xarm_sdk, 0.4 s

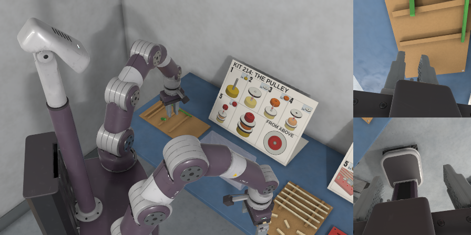R 427 -168 233, 0 0 -100, 0 -100 0, 94. L 324 495 110, -1 -2 -100, 97 26 -1, 23. Base. Camera 60 -737 1319, 16 69 -70, 97 -23 0
right.set_servo_cartesian([427.5, -168.3, 233.1, 180.0, 0.1, 0.0])
right.set_gripper_position(850)
left.set_servo_cartesian([323.8, 494.7, 110.0, -179.2, 0.8, 104.9])
left.set_gripper_position(212)
base.move(0.0, 0.0, 0.0)

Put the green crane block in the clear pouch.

right.set_servo_cartesian([427.5, -168.1, 233.1, 179.9, 0.1, 0.0])
left.set_servo_cartesian([294.2, 553.3, 81.8, -179.4, -0.1, 120.2])
base.move(0.0, -0.1, 0.0)
